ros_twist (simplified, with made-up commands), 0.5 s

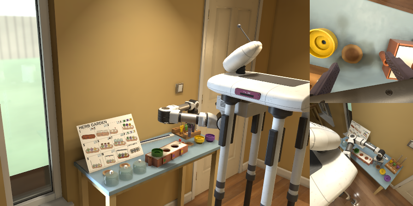R 613 -125 112, 0 0 -100, -48 88 0, 94. Base. Camera -710 1349 900, 74 -62 -28, -64 -77 3

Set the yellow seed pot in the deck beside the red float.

twist: {linear: {x: 0.015, y: -0.185, z: -0.060}, angular: {x: 0.00, y: 0.01, z: 0.28}}
gripper: {position: 0.094}
cmd_vel: {linear: {x: 0.000, y: 0.000}, angular: {z: 0.000}}
